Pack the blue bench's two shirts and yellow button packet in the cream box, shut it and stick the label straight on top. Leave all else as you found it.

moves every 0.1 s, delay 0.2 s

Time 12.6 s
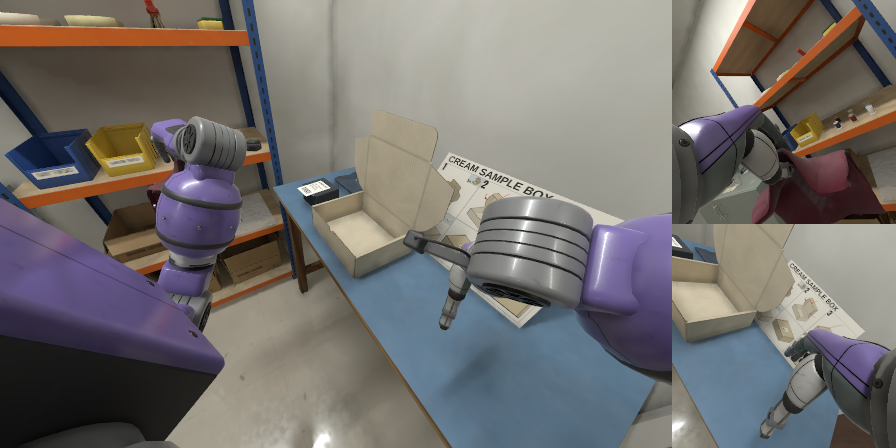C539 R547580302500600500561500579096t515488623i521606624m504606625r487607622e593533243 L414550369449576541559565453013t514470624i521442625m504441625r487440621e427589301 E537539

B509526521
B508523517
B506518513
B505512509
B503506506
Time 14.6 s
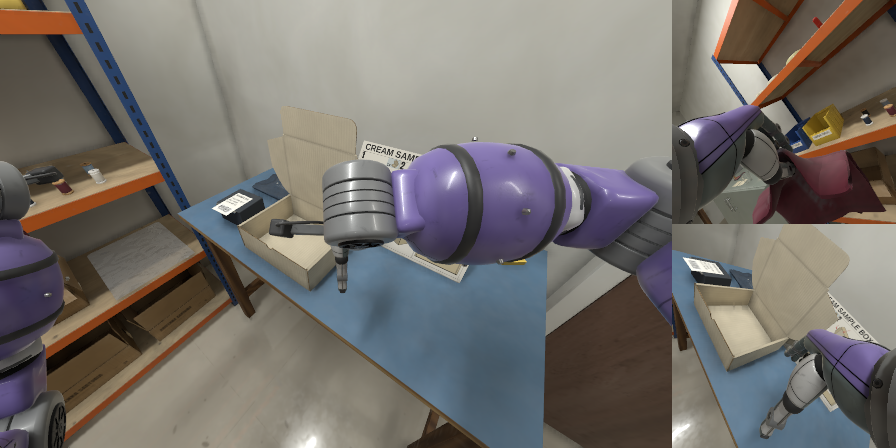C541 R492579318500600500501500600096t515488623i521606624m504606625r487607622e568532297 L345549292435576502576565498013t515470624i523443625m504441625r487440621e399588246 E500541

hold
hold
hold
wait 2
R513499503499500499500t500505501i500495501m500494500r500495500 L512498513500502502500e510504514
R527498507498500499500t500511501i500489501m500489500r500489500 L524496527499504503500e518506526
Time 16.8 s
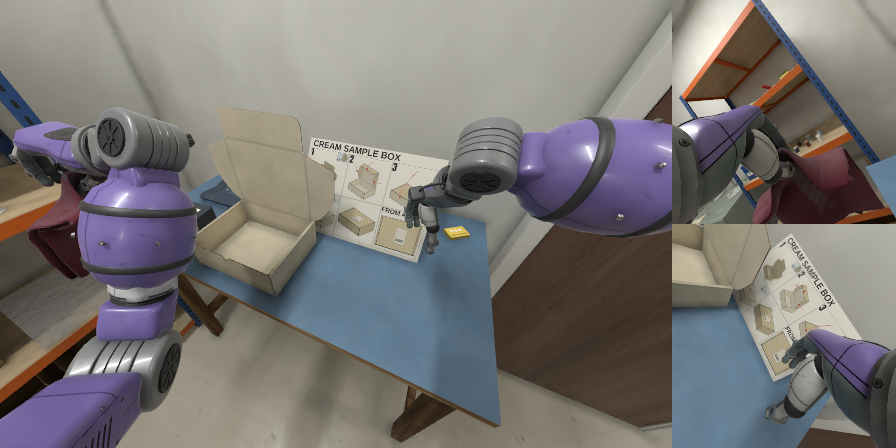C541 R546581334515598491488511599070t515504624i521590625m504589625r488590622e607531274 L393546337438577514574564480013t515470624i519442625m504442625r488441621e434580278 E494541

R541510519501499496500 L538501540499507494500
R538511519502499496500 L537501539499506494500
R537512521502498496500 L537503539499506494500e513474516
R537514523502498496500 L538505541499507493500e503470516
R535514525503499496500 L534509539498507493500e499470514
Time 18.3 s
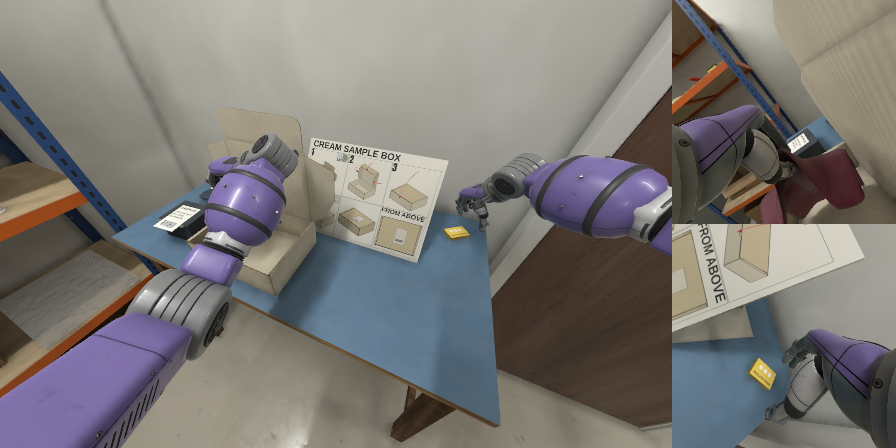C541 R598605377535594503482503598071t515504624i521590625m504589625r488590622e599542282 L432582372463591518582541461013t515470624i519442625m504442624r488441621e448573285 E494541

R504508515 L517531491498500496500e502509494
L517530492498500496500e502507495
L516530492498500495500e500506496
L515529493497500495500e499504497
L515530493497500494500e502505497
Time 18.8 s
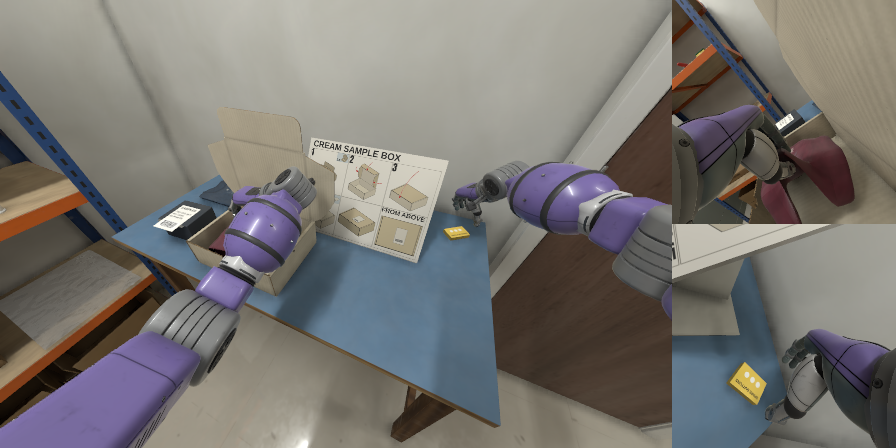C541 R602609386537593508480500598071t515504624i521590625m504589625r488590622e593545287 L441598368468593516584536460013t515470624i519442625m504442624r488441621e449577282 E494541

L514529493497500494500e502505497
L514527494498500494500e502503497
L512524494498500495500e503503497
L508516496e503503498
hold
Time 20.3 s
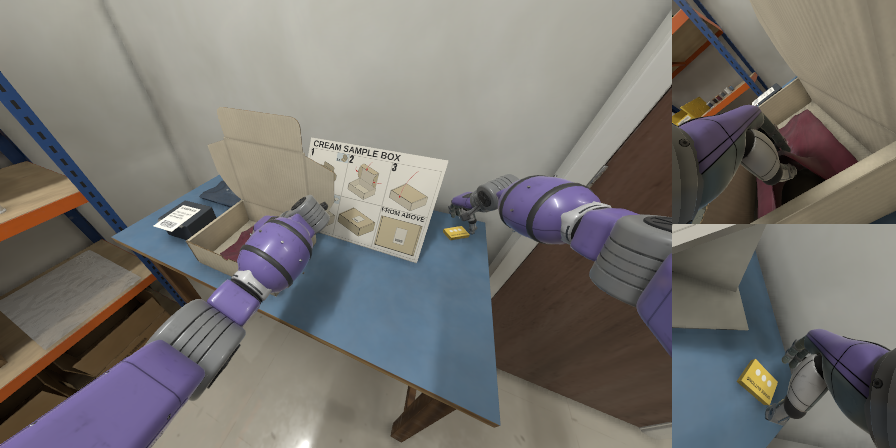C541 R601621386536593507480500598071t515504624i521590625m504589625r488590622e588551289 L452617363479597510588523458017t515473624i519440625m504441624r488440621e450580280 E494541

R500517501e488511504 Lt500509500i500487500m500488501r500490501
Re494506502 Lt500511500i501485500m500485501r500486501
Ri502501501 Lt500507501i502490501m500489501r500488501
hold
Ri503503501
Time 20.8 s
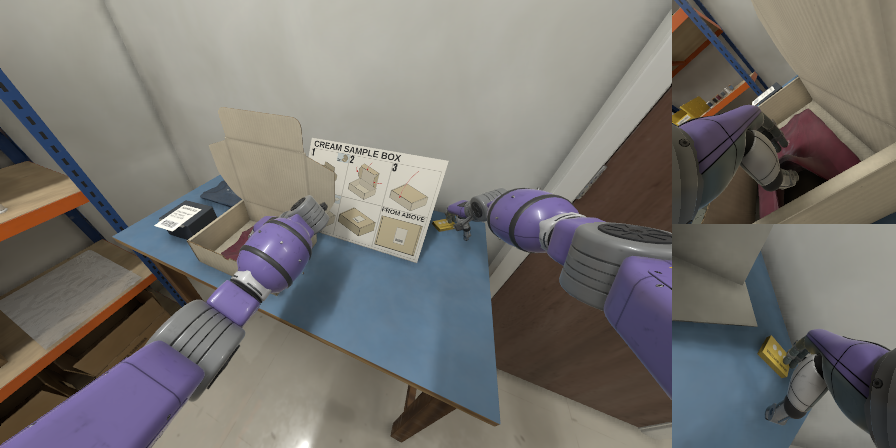C541 R601625388536593510480497598070t515504624i519588625m504589625r488590622e584554291 L452617363480597510588523458042t515483624i520425625m504426625r488427622e450580280 E494541

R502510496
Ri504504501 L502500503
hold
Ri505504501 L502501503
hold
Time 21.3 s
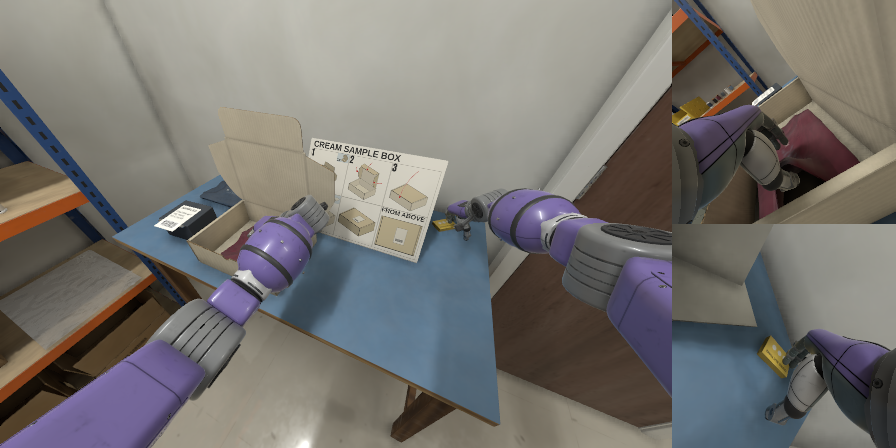C541 R601625388536593511480496598070t515504624i519588626m504589625r488590622e585554291 L452617363480597510588523458046t515484625i521423626m504423625r488422622e451580280 E494541

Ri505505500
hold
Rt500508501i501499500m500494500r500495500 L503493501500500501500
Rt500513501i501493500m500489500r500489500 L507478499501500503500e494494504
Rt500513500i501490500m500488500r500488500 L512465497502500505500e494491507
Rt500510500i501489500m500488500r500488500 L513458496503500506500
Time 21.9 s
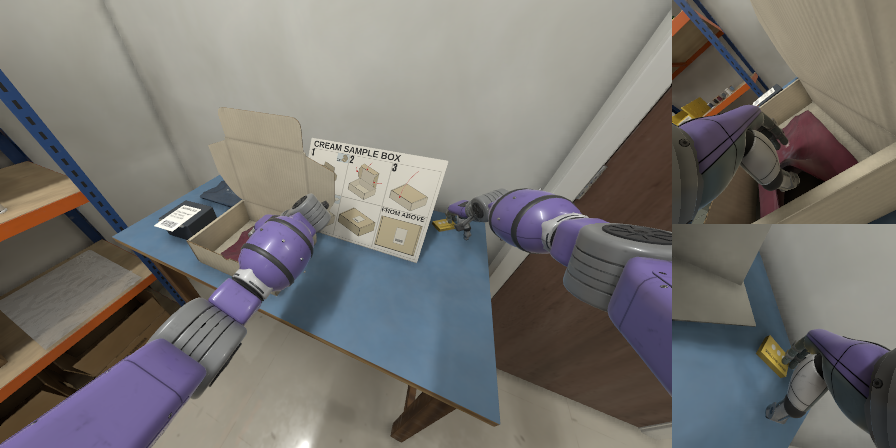C541 R601625388536593511480496598064t515508624i520587626m504586625r488587622e585554291 L453615363479597510588524458046t515484625i521423626m504423625r488422622e451580281 E494541

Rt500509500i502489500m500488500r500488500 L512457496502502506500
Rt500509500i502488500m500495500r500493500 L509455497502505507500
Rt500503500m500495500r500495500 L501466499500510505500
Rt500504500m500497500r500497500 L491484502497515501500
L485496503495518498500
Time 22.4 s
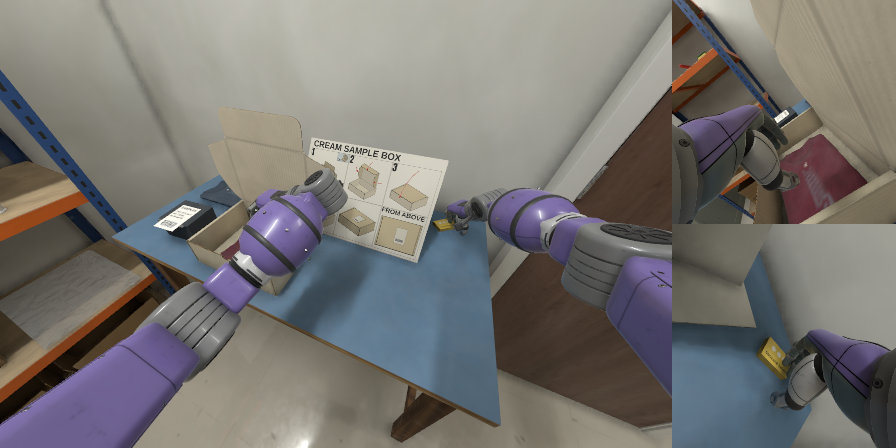C541 R601625388536593511480496598038t515525625i519585625m504570625r488569622e584554291 L457591361469594517581535453046t515484625i521423626m504423625r488422622e447575284 E494541

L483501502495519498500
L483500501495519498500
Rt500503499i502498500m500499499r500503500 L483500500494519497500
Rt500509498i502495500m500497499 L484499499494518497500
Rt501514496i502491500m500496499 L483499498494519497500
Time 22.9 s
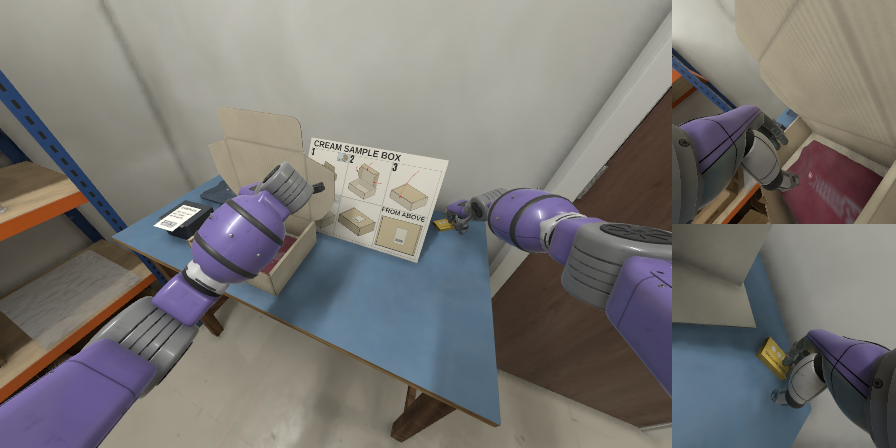C541 R601625388536593511480496598033t515528625i519585625m504567625r488568622e584554291 L449590361478596517561527425046t515484625i521423626m504423625r488422622e431578279 E494541

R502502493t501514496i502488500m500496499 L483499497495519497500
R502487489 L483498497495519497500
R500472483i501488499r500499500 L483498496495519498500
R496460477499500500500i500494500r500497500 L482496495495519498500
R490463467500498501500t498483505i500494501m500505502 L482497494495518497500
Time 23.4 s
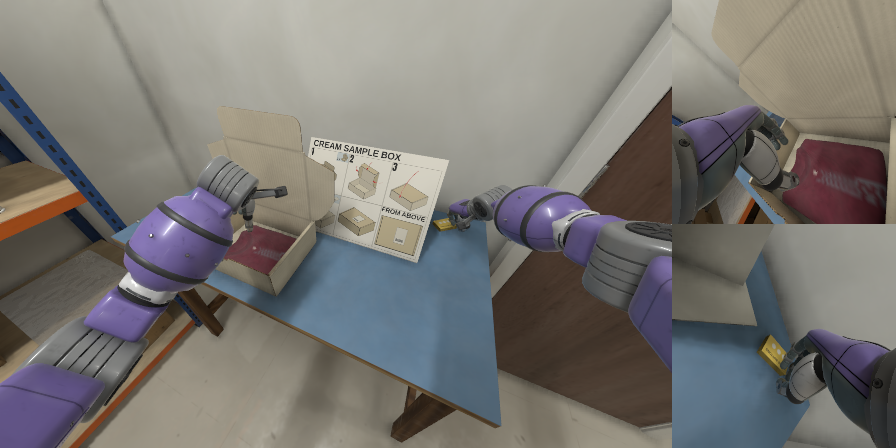C541 R601622385536593509480499598010t517543620i521575625m504562624r488570622e588552288 L441589359487598514535517408046t515484625i521423626m504423625r488422622e419578273 E494541

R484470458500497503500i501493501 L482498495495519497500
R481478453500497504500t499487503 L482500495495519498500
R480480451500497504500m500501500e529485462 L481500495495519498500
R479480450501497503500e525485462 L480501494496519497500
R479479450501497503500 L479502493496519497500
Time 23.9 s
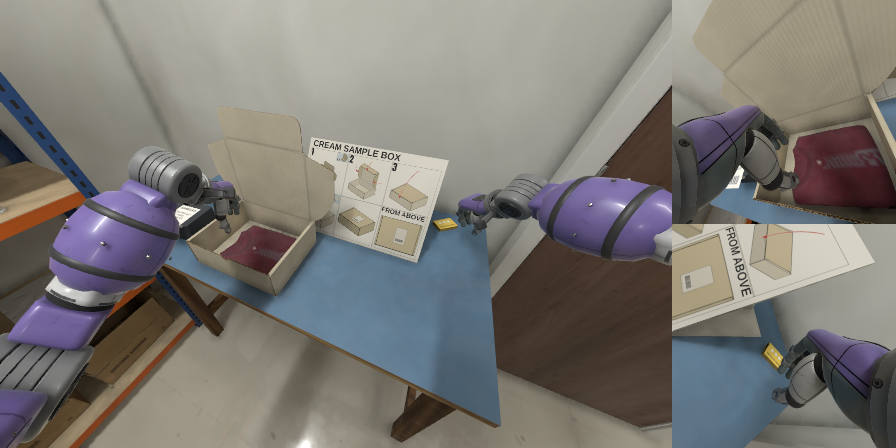C541 R592605363532594512476496597024t515528625i521566626m504567626r488567622e611540267 L431588356495600507498507400046t515484625i521423626m504423625r488422622e405574267 E494541

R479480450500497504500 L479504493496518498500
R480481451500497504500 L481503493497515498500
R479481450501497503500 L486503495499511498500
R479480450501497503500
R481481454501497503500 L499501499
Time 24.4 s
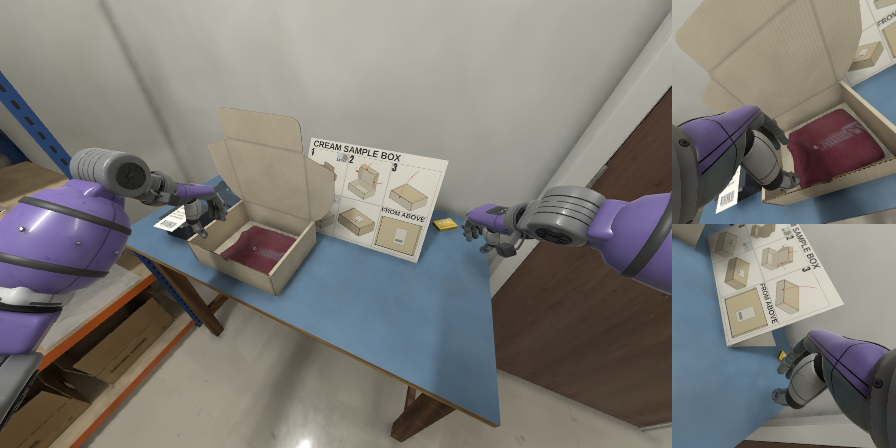C541 R582596340527595515471493596024t515528624i521566626m504567625r488567622e619536252 L421589353500600502471502404046t515484625i521423626m504423625r488422622e398571263 E494541

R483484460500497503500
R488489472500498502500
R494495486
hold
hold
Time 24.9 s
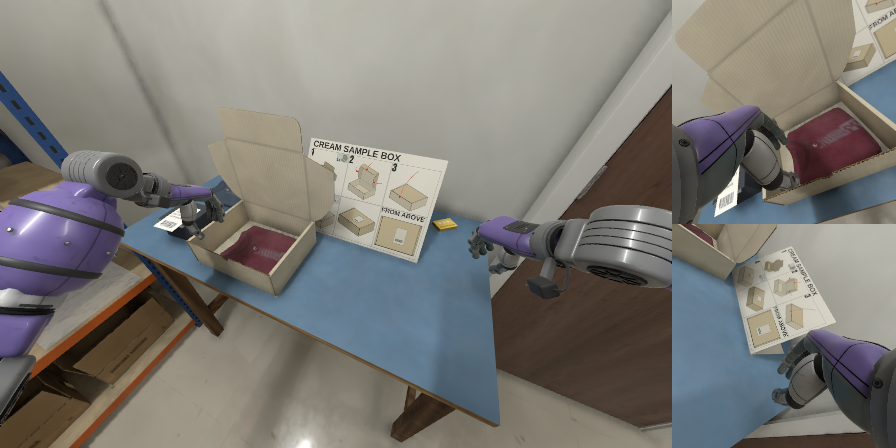C541 R573588321522596519467489594024t515528624i521566626m504567625r488567622e622532235 L421589352501600502469503405046t515484625i521423626m504423625r488422622e398571263 E494541

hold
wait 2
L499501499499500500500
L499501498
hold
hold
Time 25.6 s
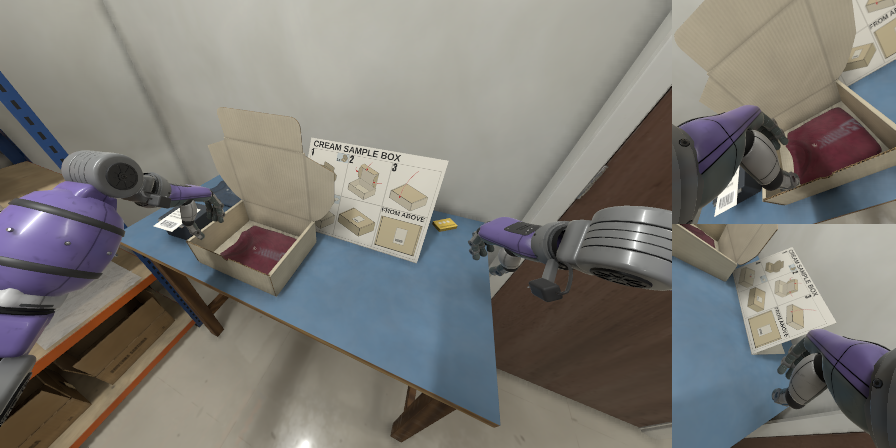C541 R573588321522596518467490594024t515528624i521566626m504567625r488567622e622531235 L421590352501600502469502405046t515484625i521423626m504423625r488422622e398571263 E494541

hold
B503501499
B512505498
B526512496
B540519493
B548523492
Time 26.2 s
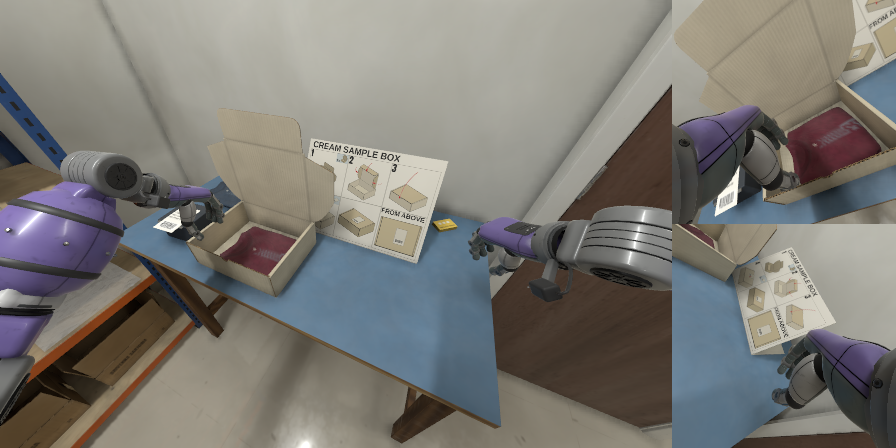C541 R573587321522596519467489594024t515528624i521566626m504567625r488567622e622532236 L420589352501600502469502405046t515484625i521423626m504423625r488422622e397571263 E494541

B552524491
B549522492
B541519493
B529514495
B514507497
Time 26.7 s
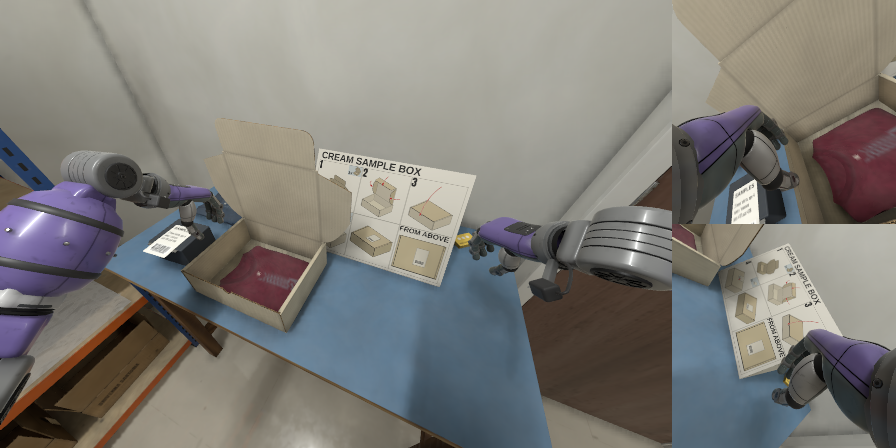C541 R573588320522596518467490594024t515528624i521566626m504567625r488567622e622531236 L421590352501600501469502405046t515484625i521423626m504423625r488422622e397571264 E494541

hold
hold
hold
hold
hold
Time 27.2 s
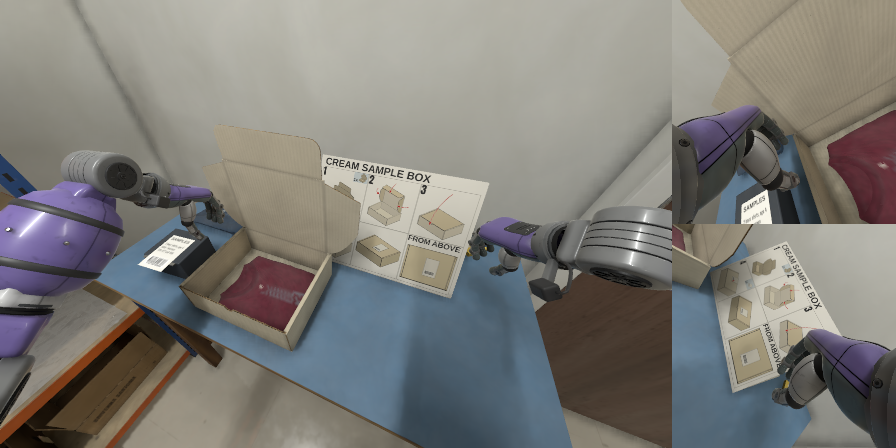C541 R573588321522596518468489594024t515528624i521566626m504567625r488567622e622532236 L420589352501600502469502405046t515484625i521423626m504423625r488422622e397571263 E494541

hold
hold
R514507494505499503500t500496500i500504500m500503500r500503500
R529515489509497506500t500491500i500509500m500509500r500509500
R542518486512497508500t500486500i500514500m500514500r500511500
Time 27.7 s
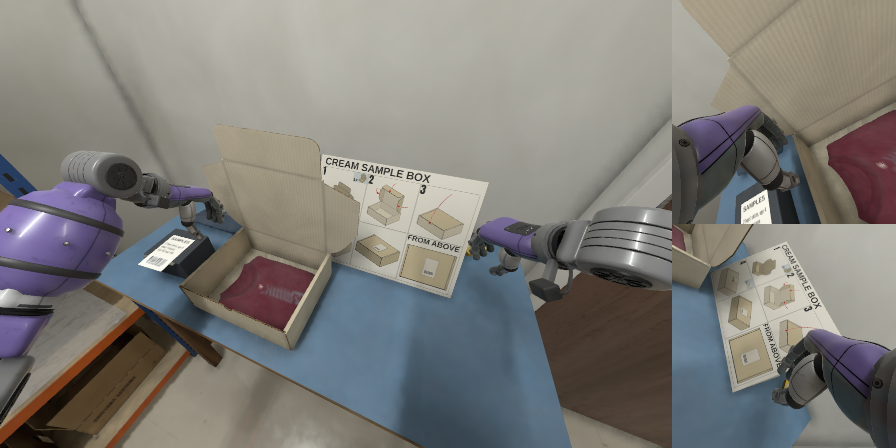C541 R573588321522596518467490594024t515528624i521566626m504567625r488567622e622532235 L420590352501600502469502405046t515484625i521423626m504423625r488422622e397571263 E494541

R547517490512497509500t500483500i500516500m500515500r500513500
R546514503507498508500t500485500i500515500m500514500r500514500
R542509518502499506500m500509500r500511500
R530505530497500503500
R518504535494501501500e501494538
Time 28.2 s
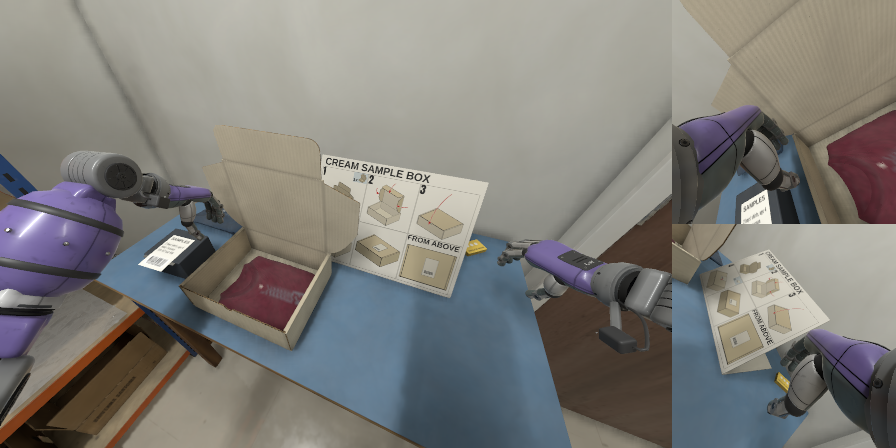C541 R595596319508593536466469589065t515507625i521587626m504587626r488586622e622525218 L420590352501600502469502405046t515484625i521423626m504423625r488422622e397571263 E494541

R509506539493502500500e500508539
R505508546492502500500
R502511549490502500500
R499513552489501500500
R498514552490501499500
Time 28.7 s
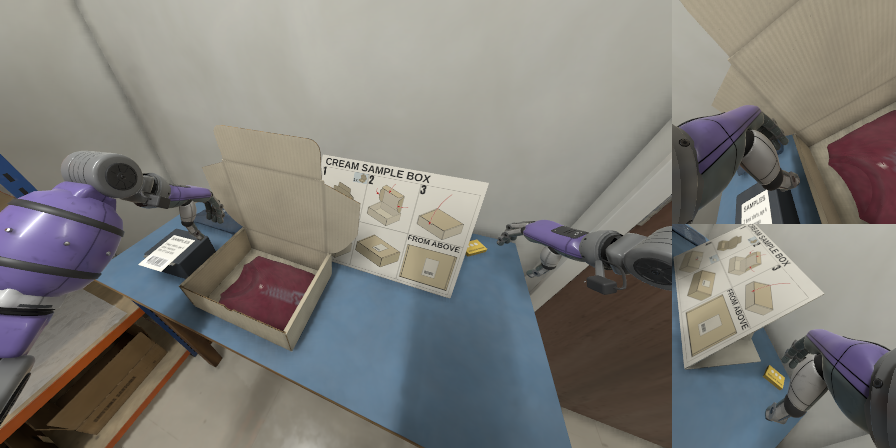C541 R603600339506597524469479593070t515504625i521590626m504589626r488590622e622533240 L420590352501600502469502405046t515484625i521423626m504423625r488422622e397571262 E494541

R497517552490501499500
R499516548491502499500
R504513542492501500500
R509507531494501500500
R506503516497501500500
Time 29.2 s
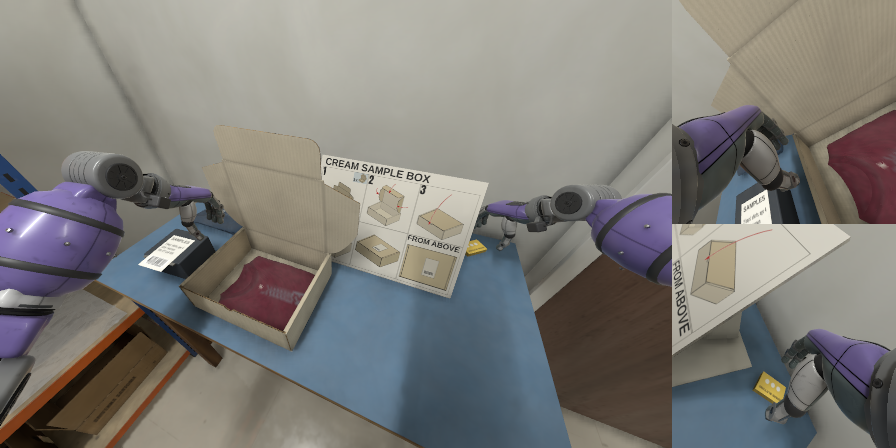C541 R603608362506600507471495595070t515504625i521590626m504589626r488590622e611550263 L420590352501600502469502405046t515484625i521423626m504423625r488422622e397571262 E494541

hold
hold
hold
R500511501
R500524500
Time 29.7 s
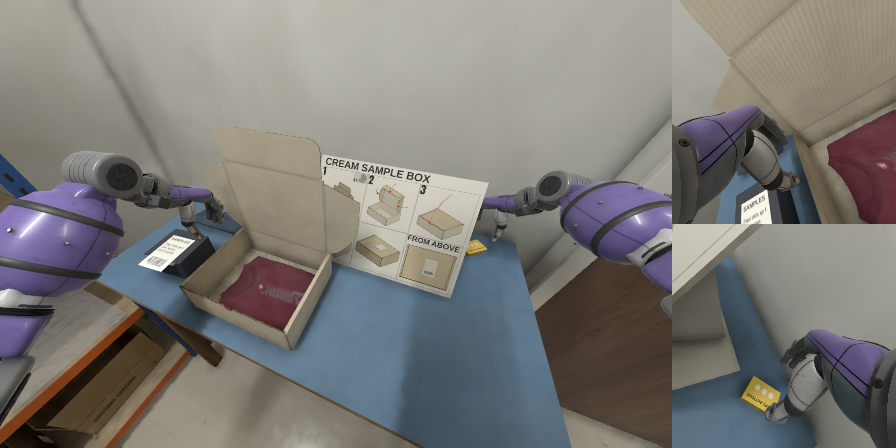C541 R605610370505600502472500596070t515504625i521590626m504589626r488590622e603553274 L420590352501600502469502405046t515484625i521423626m504423625r488422622e397571263 E494541

R500531499
R501529499
R501530499
R501527499
R500517499
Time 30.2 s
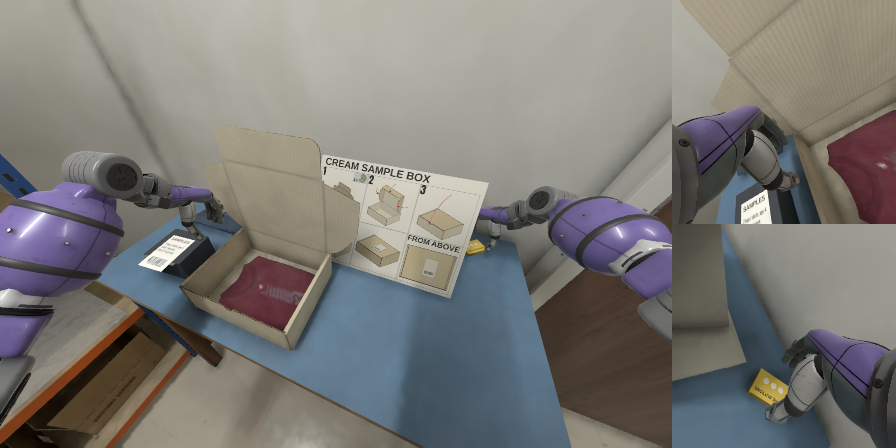C541 R606622369505600501472500596070t515504625i521590626m504589626r488590622e599559276 L420590352501600502469502405046t515484625i521423626m504423625r488422622e397571262 E494541

hold
R500500500
hold
Rt500503500i500498500m500497500r500498500
Rt500508500i500493500m500492500r500492500
Rt500512500i500489500m500488500r500489500
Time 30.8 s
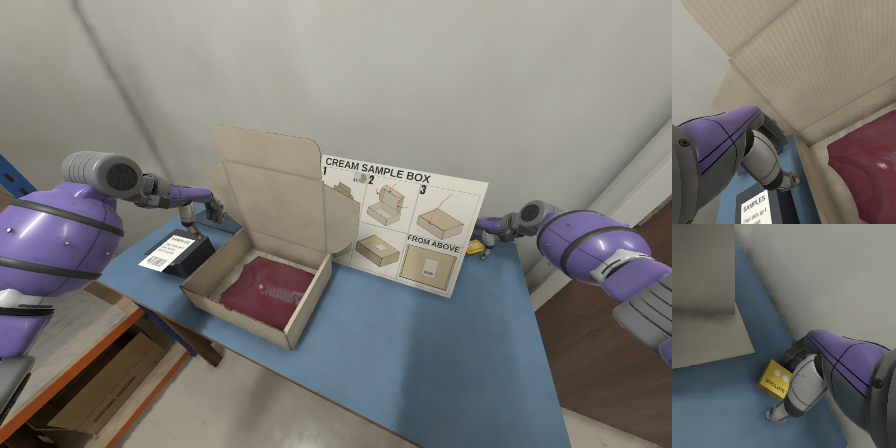C541 R606628369505600502472500596069t515505625i521589626m504589626r488589622e598561276 L420590352501600502469502405046t515484625i521423626m504423625r488422622e397571262 E494541

Rt500511500i500489500m500488500r500488500
Rt500510500i500489500m500488500r500488500
Rt500509500i500488500m500489500r500488500
Rt500499500i500499500m500499500r500495500
Rt500507499i499499499m500500499
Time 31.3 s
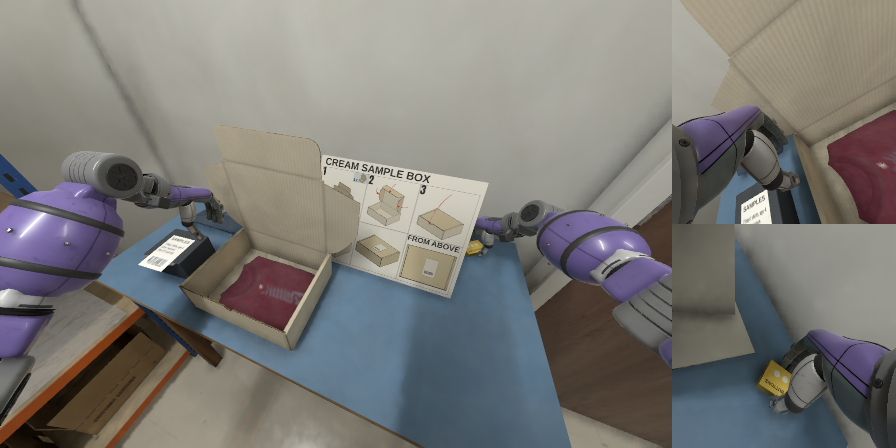C541 R606628369505600502472500596041t515517625i521574626m504573626r488572622e598561276 L420590352501600502469502405046t515484625i521423626m504423625r488422622e397571262 E494541

Rt501515497i499496498m500499498
Rt501518496i500493498m500497498r500498499
Rt500516497i500492499m500496499r500497499
Rt499517497i500489499m500493499
hold
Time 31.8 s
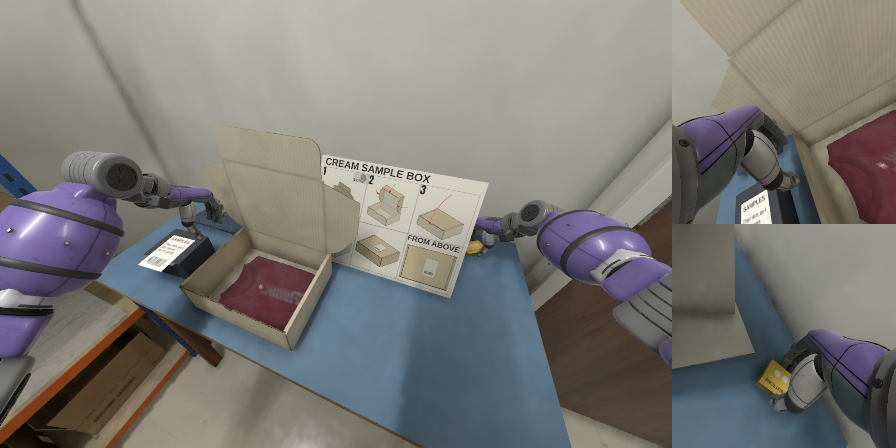C541 R606628369505600502472500596040t516519624i521574625m504574625r487572622e598561276 L420590352501600502469502405046t515484625i521423626m504423625r488422622e397571262 E494541

Ri500489498
hold
hold
hold
hold
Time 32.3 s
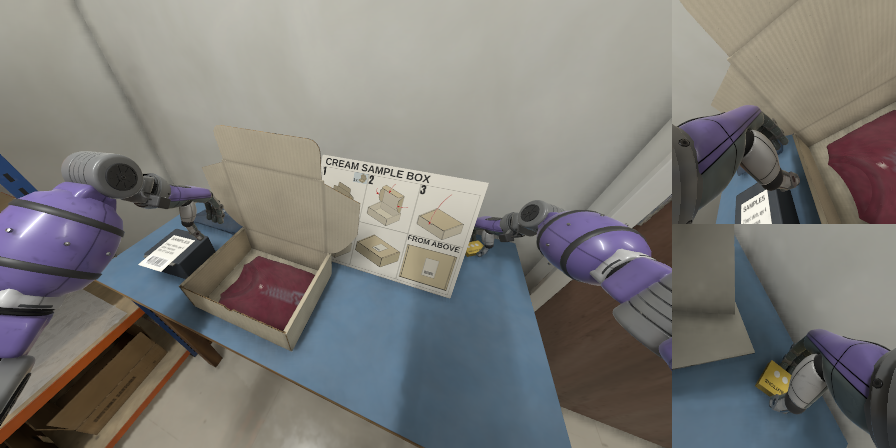C541 R606628369505600502472500596040t515518624i521573626m504572626r487571622e598561276 L420590352501600502469502405046t515484625i521423626m504423625r488422622e397571262 E494541

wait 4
R501498499
R503484496
R505470491
R503466477502501501500
R498472462503502502500e541475453
R494478451504503503500e540467446
